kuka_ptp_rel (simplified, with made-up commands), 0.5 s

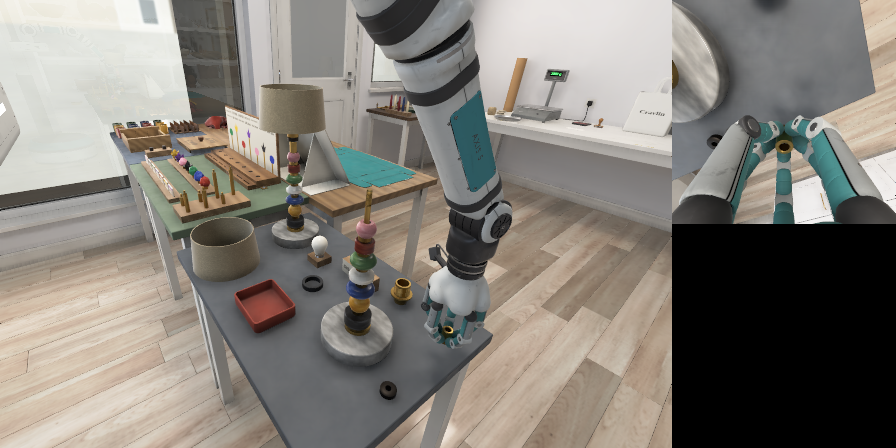R joints 7 81 64 0 34 72, 675 -74 68, 0 0 -100, 19 -98 0, 14, tips 0 -14 146, 14 -4 146, 10 13 146, -9 12 147, -15 -5 146. Torso joints 850. Base. Camera 241 -292 528, 53 71 -48, 81 -58 4

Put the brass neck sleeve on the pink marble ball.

PTP_REL {A1 -4.32, A2 -18.50, A3 16.41, A4 -0.33, A5 2.01, A6 0.10}
GRIP(0.4)
SET_thumb({thumb_x 0.0, thumb_y 2.8, thumb_z -1.0})
SET_index({index_x -4.1, index_y 1.0, index_z -3.1})
SET_middle({middle_x -3.4, middle_y -3.4, middle_z -2.9})
SET_ring({ring_x 2.7, ring_y -4.7, ring_z -3.8})
SET_little({little_x 4.9, little_y 1.3, little_z -3.0})
